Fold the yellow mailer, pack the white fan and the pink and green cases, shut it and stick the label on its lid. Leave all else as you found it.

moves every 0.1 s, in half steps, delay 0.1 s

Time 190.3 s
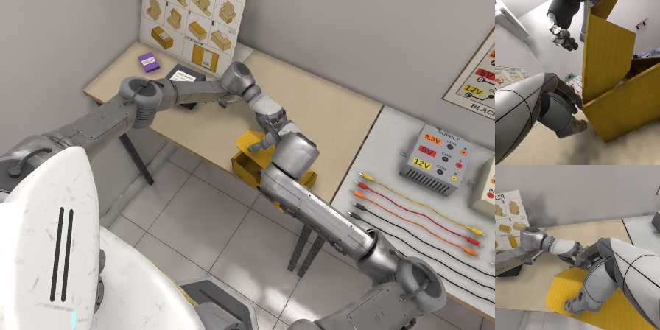C561 R504687374440574531567525570072t511507634i525595635m507595635r489595631e569673275 L517725397533585458437553557020t516468634i526432635m507431635r489457571e424664387

hold
hold
hold
L497496497
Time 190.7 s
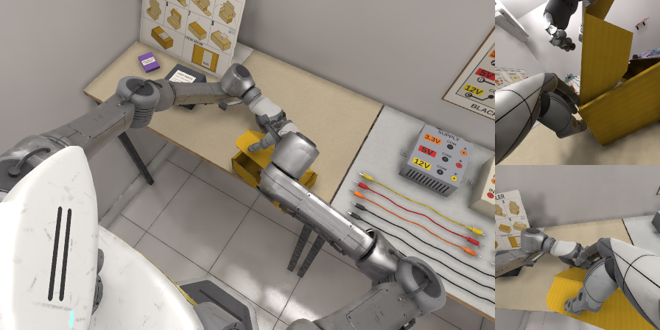C561 R504687374440574531567525570072t511507634i525595635m507595635r489595631e569673275 L517725396534584458437553557020t516468634i526432635m507431635r489457571e423664387

R497500497501500498500t500502500i500497500m500498500r500498500
R495506494509500492500t501504500i500494500m500495500r500495500e499506496
R494512492515500486500m500495500r500495500
R495514490518500482500t501504500m500496500r500496500
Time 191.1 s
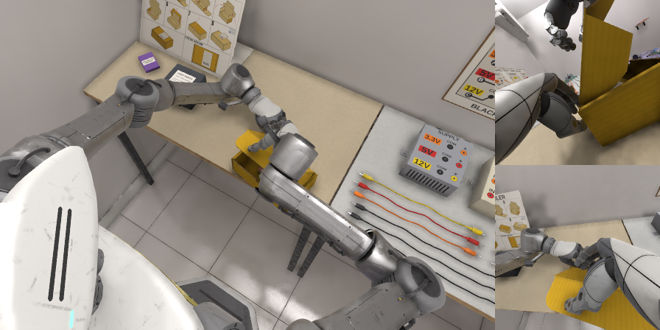C561 R503688374442575532567522570067t512509634i525592635m507593635r489593631e569673274 L517725396534584458437553557020t516468634i526432635m507431635r489457571e423664387

R492516491518500482500t500506500i500496500
R492518491517500484500t501515499i500492500m500496500
R492518491520500483500t501523497i499487499m500493499r500496500
R495516494521500479500t503533492i499481497m500488498
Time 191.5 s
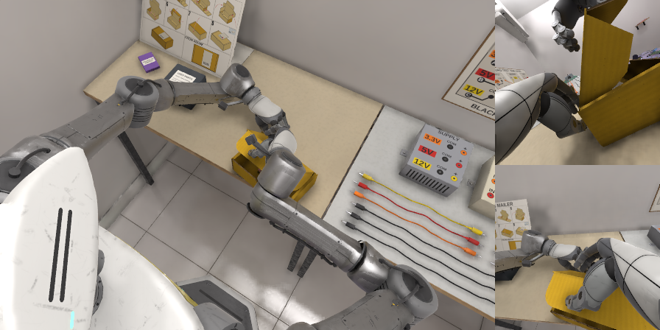C561 R502691373451577542569505572055t513516634i525586635m507589635r489589631e567679271 L517725396534584458437553557020t516468634i526432635m507431635r489457571e423664388

R497518495523500478500t499494500i501504500m500499500
R497520497523500478500t497483502e486526477
R499520498523500480500t497482504i501507502m500499502r500494500e488522478
R501516498522500482500t499492502i500498501m500496501e487520479
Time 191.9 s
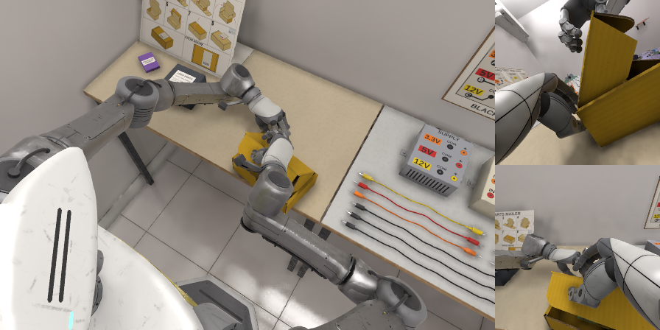C561 R502694372463576554568482571043t514523633i525582635m507583635r489586631e564685267 L517725396534584458437553557020t516468634i526432635m507431635r489457571e423664387

R502514499520500481500t500499501m500496500
R504516501518500482500t500503500
R500518500520500481500t501506500
R494530492523502478500t501508500e479528473
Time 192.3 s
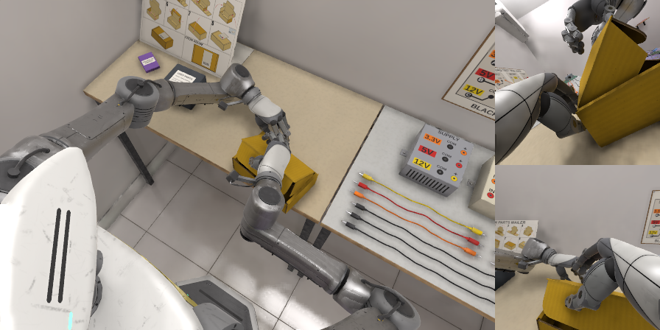C561 R502697372473571565564464567051t512513635i525580636m507580635r489580631e561689263 L517725396534584458437553557020t516468634i526432635m507431635r489457571e423664387

R488540484526502475500t501509500e476532470 Li500499500
R486542483526500476500t502509499
R489540488520500481500t501508499
R493532494512500487500t501507499
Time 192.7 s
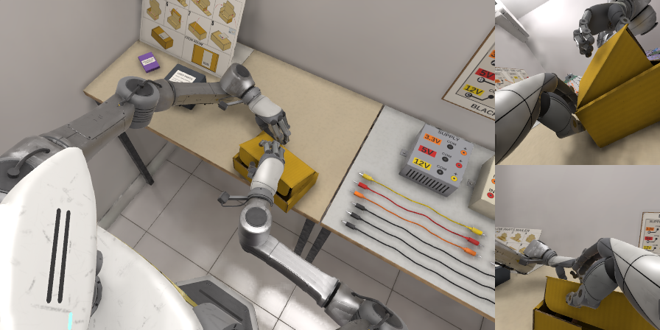C561 R500703370484563576557443559044t513519635i525580636m507580635r489580631e557696257 L517725396534584458437553557020t516468634i525432635m507431635r489457571e423664387

R495524494509500492500t500501500i500497500m500498500r500498500
R494520492509500492500t500504499i500496499r500494500
R494516492509500490500t500505499i500495499m500498499r500499500
R497508495t500507499i500496499m500498499r500498499 Li501499500
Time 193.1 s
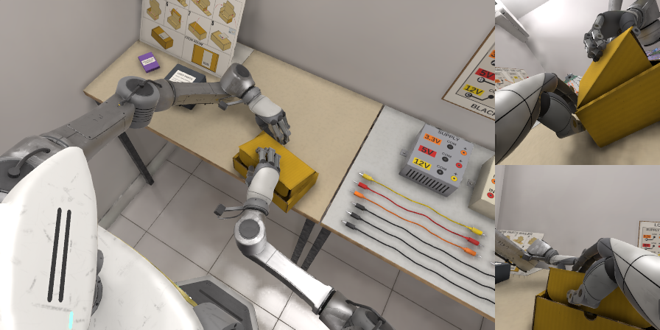C561 R499708369489557581552434554039t514523634i525577636m507578635r489580632e554699254 L517725396534584458437553557020t516468634i525432635m507431635r489457571e423664387

Rt500506499r500497499
Rt500505500r500497499
R500500500t500505500
Rt500503500r500498500 L498498501
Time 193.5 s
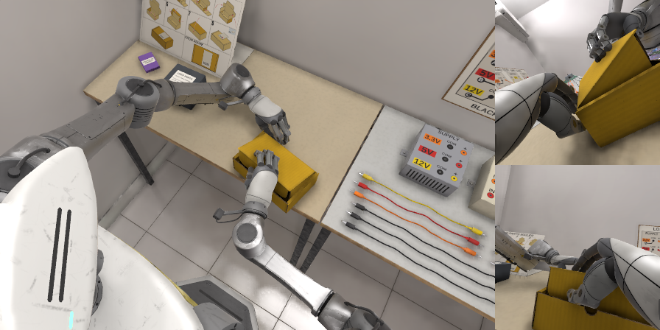C561 R498709368490556582550431553035t514525634i525574635m507578635r489581632e553699253 L517725396534584458437553557020t516468634i525432635m507431635r489457571e423664387

R496498499497500503500t500500499m500499500r500499500 L493496515500498500500i501499501
R494498498494500507500t500499500i500501500m500501500r500501500 L484488533t500502500i501496501m500498500
R492498498491498508500t500499500e502496507 L459472554t500503500i500497500m500497500
R492496500491498508500i500502500m500501500e503496509 L439458563500498500500i499499499
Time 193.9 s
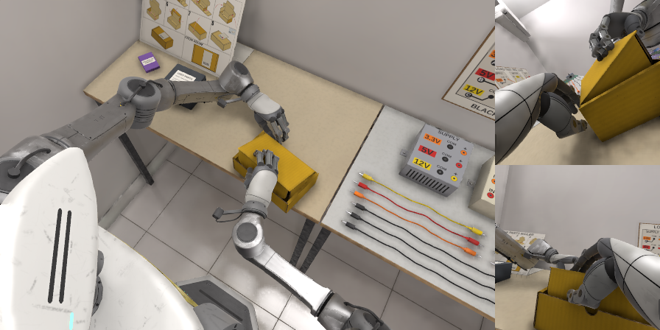C561 R498709368489557581552434554037t514523634i525574635m507579635r489583632e553699253 L515724400534584459437553556021t515468634i526430636m507431635r489457571e424664387

R490496499491500508500t500499500i500502500m500501500r500500499e500498508 L432452559501494498500
R489496497491502508500r500500499 L434454539502486494500
R490500491490504505500t499495500i500506500m500505500r500503500 L437458514503476490500
R492504485487506500500t499491500i500511501m500509500r500506500 L439460496503468489500
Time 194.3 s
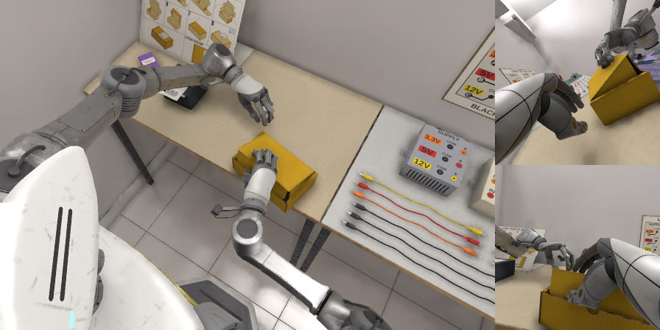C561 R496709368485562577555441558040t514523634i525576635m507581635r489586631e553699254 L503715412538584461435554553026t515471634i525429635m507428635r489457571e412658393

R494508484486506498500t499491500i500511501m500511500r500508500 L441460488502464486500
R497510482485508500500m499508499 L443460487503464484500
R498516480481510501500i500503500 L445462488503464484500
R498522479477510499500r499497500 L445462488503464484500
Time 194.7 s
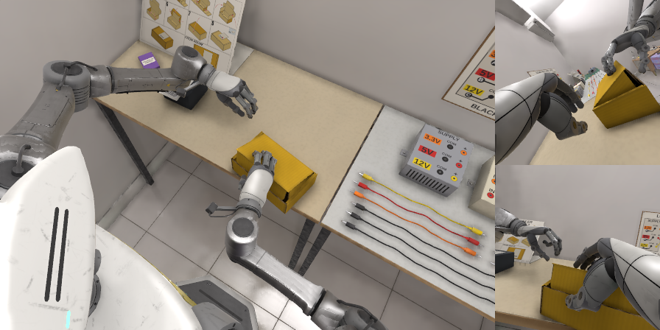C561 R495710365488569572558446561061t513514634i525588636m507594635r489597631e550701255 L491707412553581475428559538026t515471634i525429635m507428635r489457571e380655393

R499528481479508500500t500499500m500499500r499495500e489506509 L443464487503464484500
R500526485484506499500m500497501r499494500 L443470489503464484500
R500518492m500496501r499493501 L442480491503464484500
R499510496m500496501 L441486495502464486500
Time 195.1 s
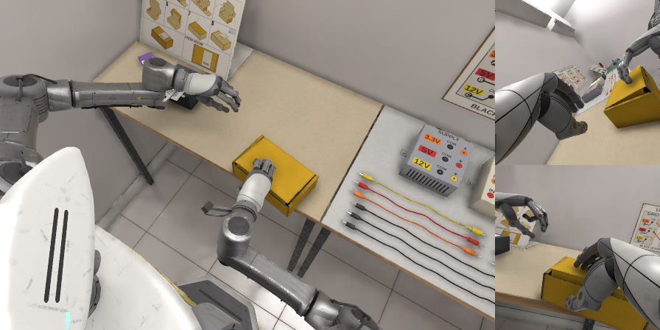C561 R495716361492578562561455565063t512512634i525589636m506594635r489597631e548702256 L479699411565575492427565520026t515471634i525429635m507428635r489457571e355657383

R501506496r499493501 L440492497502464486500
R503502497502502499500r499493500 L438498498505464485500
R509494492511502491500r499493500 L435504499505462485500
R522488484517500486500r498494499 L435504501505462485500
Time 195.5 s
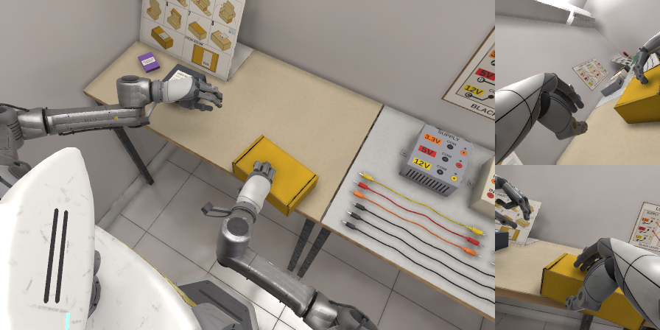C561 R495718360494579561561454565061t512512634i525589636m506590636r489593632e547703255 L467697411572568512431572503026t515471634i525429635m507428635r489457571e339668367

R546490472512500489500r500499500e538480463 L437504502505462485500
R567498466r501502500e554468454 L437504500504462487500
R574502468502500501500r501502500e555462448 L439504500504462487500
R570502477e549464456 L437504502505462485500
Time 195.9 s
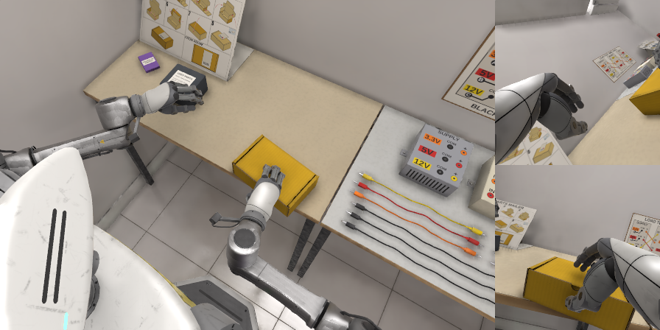C561 R504716356499574567557445561061t512512634i525589636m506590636r488589631e554699248 L453697413572560533440579488026t515471634i525429635m507428635r489457571e332684343

R551500497 L436506504505462485500
R531500516 L436506504504462487500
R524500524 L436506504504462487500
R522498523 L437506502502462486500
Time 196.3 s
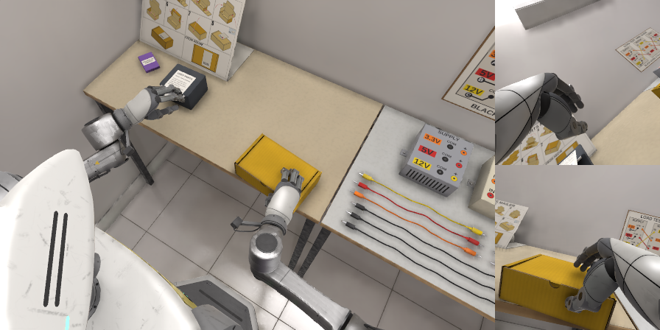C561 R515717355499574567558445561062t512511634i525589636m506590636r489590631e561694242 L439697415567552553453585476026t515471634i525429635m507428635r489457571e336699319

R523496521 L439504502504462487500
R521492515e514486510 L439504502504462487500
R509474490e517484499 L439506502504462487500
R503454470t500501501e519482485 L445504502504466487500
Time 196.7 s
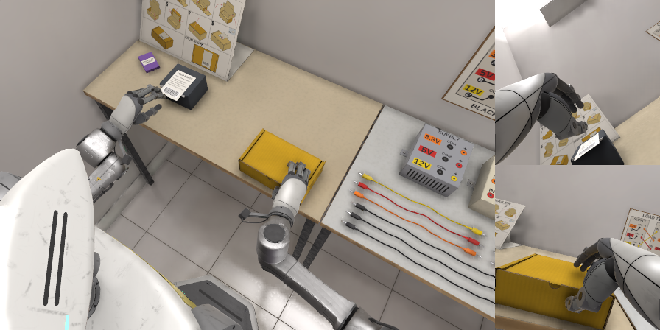C561 R520716360499574567558446561062t512511634i525589636m506590636r489590631e563692245 L425698416555545570469589468026t515471634i525429635m507428635r489457571e350710298

R510440466t500501500e525476480 L469504499502480492500
R520438477499496498500t500503500i500498500m500497500r500498500e533462487 L490502497
R527458494492486493500t501506500i500494500m500494500r500494500 L498502499
R527476506484478491500t501508500i500491500m500491500r500491500
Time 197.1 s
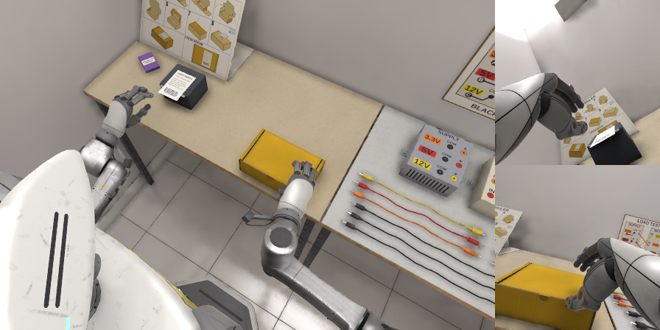C561 R522705354498574567557445562060t512513634i525589636m506589636r489589631e569686241 L418698417546541579479591465026t515471634i525429635m507428635r489457571e361714289

R529484509481474488500t502510500i500490500m500489500r500489500
R529484507481472488500t502510500i500489500m500489500r500489500
R527484506481472488500t502510500i500489500m500489500r500489500
R527482506483472488500t502510500i500489500m500489500r500489500
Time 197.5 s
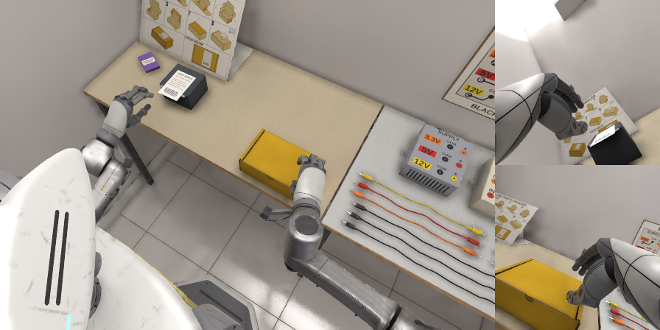C561 R528702356494583556540451577037t514524634i525577636m506577636r489577631e580670242 L418698417546541579479591465026t515471634i525429635m507428635r489457571e362714289

R527484506481472488500t502510500i500494499m500494499r500495500e538408512
R529484509480472490500t501503500i500495499m500495499r500495500e535404515
R529482509480472490500t501503500i500497500e528404519
R527484508481472488500t500503499i500497500e523404520
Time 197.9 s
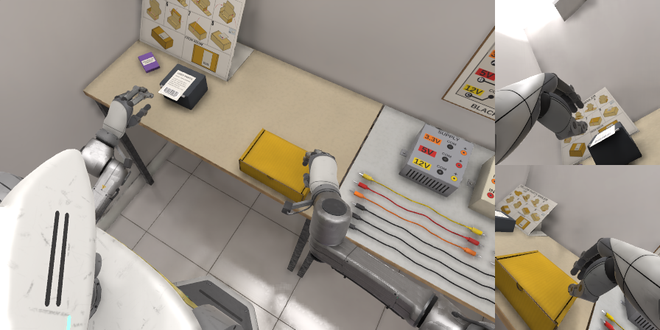C561 R534699357491590542519460590016t516535634i525566635m506566635r489567631e588652244 L418698417546541579479591465026t515471634i525429635m507428635r489457571e362714289

R527484508481474488500t500499500i500501500m500501500
R527484508481474488500t500499500i500499500m500501500
R527484508481472488500t500507498i499496499m500498499
R527484508481472488500t501516495i499491497m500495498
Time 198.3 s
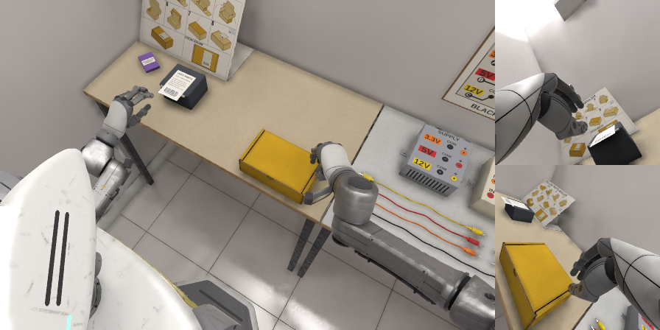C561 R540697358492596528497472596015t516535634i525565635m506566635r489565631e591632249 L418698417546541579479591465026t515471634i525429635m507428635r489457571e362714289

R525482508480474490500t500498500i500501500m500501500
R524484509480474490500t499495502i500503501m500502501
R524484509481472488500t499498501i500501501m500501501
R523484507483476488500t501510497i499495498m500497499
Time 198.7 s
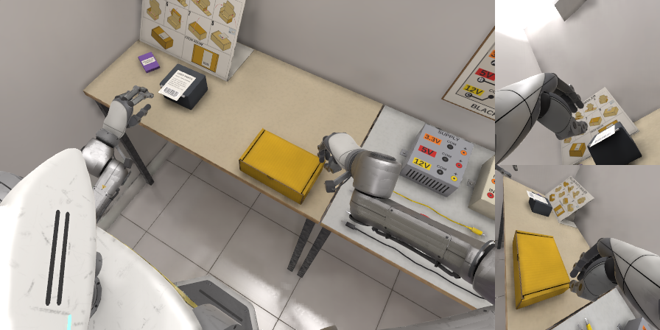C561 R546694360496599513475487596009t517539633i525562635m506565634r489565631e590611257 L418698417546541579479591465026t515471634i525429635m507428635r489457571e362714289

R513488504490488493500t500498501i500502501m500500501
Rm500501501
hold
hold
